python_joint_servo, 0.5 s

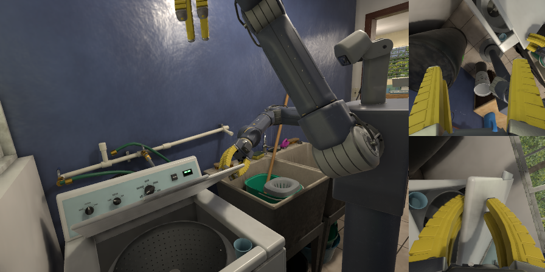R joints 92 6 -97 111 -98 15 127, 373 305 1165, -23 91 -34, 51 41 76, 29. L joints 150 -3 71 82 -25 139 69, 200 560 1565, 0 0 -100, 70 -72 0, 110. Camera -86 830 1462, 72 -66 -21, -69 -72 -10
right.servo_j([1.613, 0.099, -1.692, 1.934, -1.706, 0.254, 2.218])
right.gripper.move(0.029)
left.servo_j([2.625, -0.050, 1.235, 1.435, -0.437, 2.433, 1.200])
left.gripper.move(0.110)

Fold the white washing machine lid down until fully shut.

right.servo_j([1.575, -0.024, -1.812, 1.974, -2.193, 0.465, 2.308])
right.gripper.move(0.039)
